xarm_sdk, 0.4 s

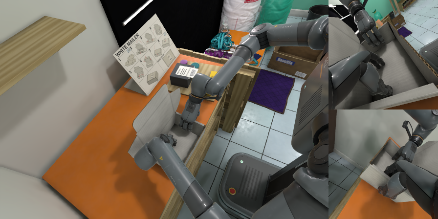R 472 71 895, 5 1 -100, 8 100 2, 18, tips 17 33 122, 25 68 125, 6 68 124, -14 67 121. L 512 236 878, 2 0 -100, -9 100 0, 68, tips 16 -5 123, 27 -90 124, 6 -90 124, -16 -90 121. Camera 290 451 1641, 38 -44 -81, -86 -48 -14
right.set_servo_cartesian([472.3, 71.4, 894.6, 179.0, 2.8, 175.6])
right.set_gripper_position(164)
right.move_thumb(16.9, 32.9, 122.5)
right.move_index(25.4, 67.8, 124.8)
right.move_middle(5.6, 68.0, 124.1)
right.move_ring(-14.4, 67.2, 120.6)
left.set_servo_cartesian([512.2, 236.3, 878.2, -179.8, 0.9, -174.6])
left.set_gripper_position(601)
left.move_thumb(16.1, -5.4, 123.2)
left.move_index(27.5, -89.8, 124.4)
left.move_middle(5.6, -89.8, 123.9)
left.move_ring(-16.5, -90.2, 120.8)

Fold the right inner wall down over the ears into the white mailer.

right.set_servo_cartesian([473.7, 66.4, 894.1, 180.0, 3.0, 175.6])
right.set_gripper_position(0)
right.move_thumb(21.0, 59.6, 111.2)
right.move_index(23.3, 46.5, 118.2)
right.move_middle(5.6, 55.8, 120.7)
right.move_ring(-14.4, 63.1, 119.5)
left.set_servo_cartesian([509.8, 238.8, 867.1, -179.7, 0.4, -174.7])
left.move_thumb(16.9, -4.9, 123.5)
left.move_index(27.3, -89.3, 124.6)
left.move_middle(5.6, -89.6, 124.2)
left.move_ring(-16.2, -90.6, 120.8)
